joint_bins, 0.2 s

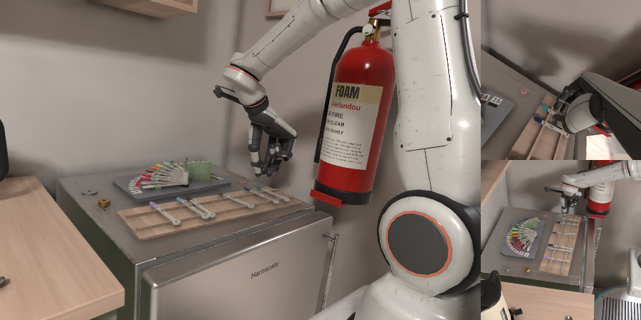R joints 7 13 106 -62 73 81, 580 -190 86, 1 1 -100, 4 -100 -1, 10, tips 22 52 176, 33 83 177, 9 83 177, -14 57 93, -30 55 84. Torso joints 432. Base. Camera -49 430 321, 74 -63 -24, -62 -78 11

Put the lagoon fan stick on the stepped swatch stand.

138 122 145 129 107 132 23 128 128 128 127 128 129 128 128 128 128 128 128 128 128 128 128 128 128 128
